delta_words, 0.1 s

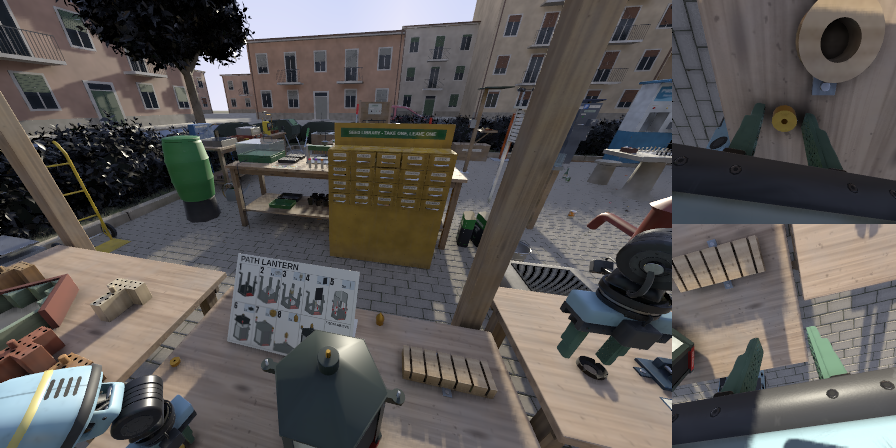R 447 391 248, 2 100 0, 98 -2 -21, 50. L -360 696 211, 1 100 1, 44 -1 90, 42. Base. Camera 1434, 0 47 88, 100 0 0

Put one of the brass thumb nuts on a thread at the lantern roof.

R right 0 tipaway 0 L right 0 close 23 B500500500
